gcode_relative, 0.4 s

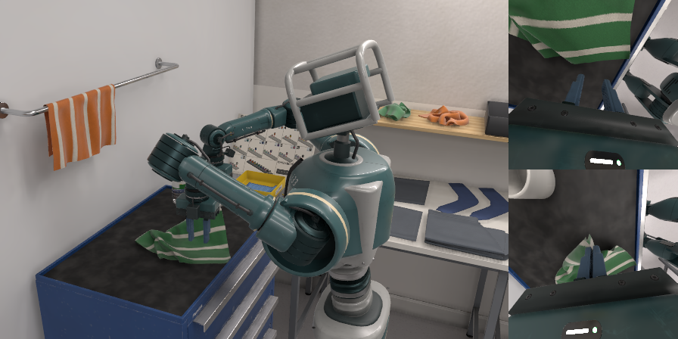R 456 -190 279, -1 1 -100, -100 1 1, 2. L 407 3 256, -1 0 -100, -99 -12 1, 34. Base. Camera -194 1126 973, 34 -86 -37, -93 -37 2

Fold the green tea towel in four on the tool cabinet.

T1 G91 G1 X0.0 Y0.0 Z0.0 A0.0 B0.0 C0.0 S0.0
T2 G91 G1 X-13.8 Y-27.3 Z-29.4 A0.4 B0.0 C4.9 S33.9
